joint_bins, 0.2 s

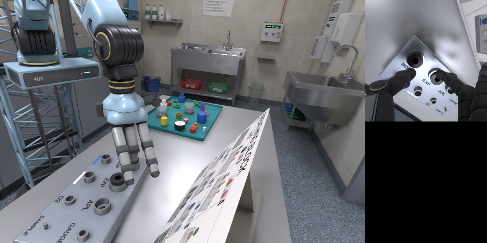R joints 10 41 7 94 -9 42 23, 788 -70 107, 6 -3 -100, 93 -36 7, 44, tips 0 -35 175, 30 121 160, 0 32 177, -30 124 157. Torso joints 551. Base. Camera 1180 -348 439, -54 72 -43, 78 63 6

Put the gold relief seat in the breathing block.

115 121 128 142 127 121 138 67 128 128 129 128 129 129 128 126 129 128 128 128 128 128 128 128
